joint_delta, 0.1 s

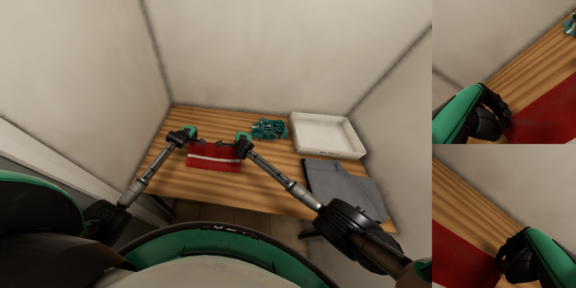R joints 30 13 -56 73 -12 -53 65, 571 -33 98, 21 0 -98, 98 -2 21, 0, tips 19 44 123, 23 58 126, 4 52 125, -13 48 122, -28 51 109. L joints 12 16 -18 81 3 -40 21, 576 206 95, 20 1 -98, -98 2 -20, 0, tips 13 -44 122, 21 -56 126, 4 -55 125, -13 -49 121, -28 -51 109. Torso joints 457. Base. Head 9 52. Camera 104 11 710, 60 9 -80, 15 -99 0

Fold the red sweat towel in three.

R503484500454470536523500t502534479i496475488m501491495r500500500l500500500 L511488501458486544503500t506467480i498524489m501512494r500500500l500500500 B500500500
